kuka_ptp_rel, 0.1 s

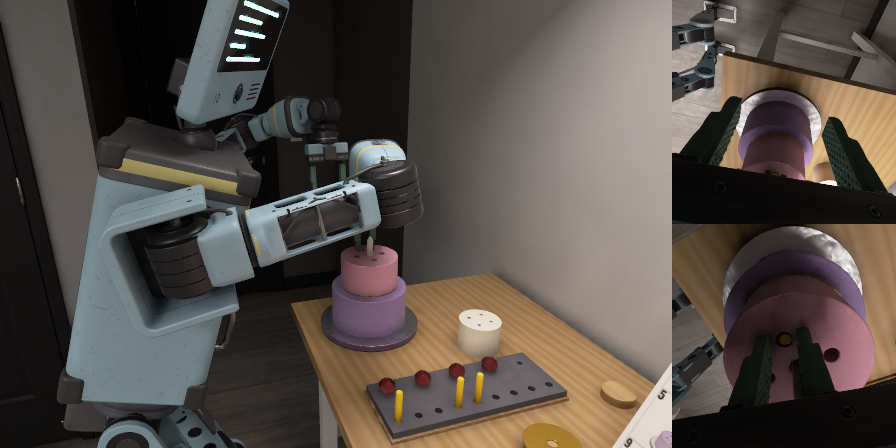R joints 119 2 -94 86 101 -88 4, 431 69 1061, 0 0 -100, 98 -19 0, 22. L joints 130 64 -90 114 113 -96 -36, 403 287 1156, 0 -16 -99, 100 0 0, 70. Torso joints 473. Base. Camera 72 -913 1478, 27 91 -33, 96 -29 -1

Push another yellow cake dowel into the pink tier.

; hold
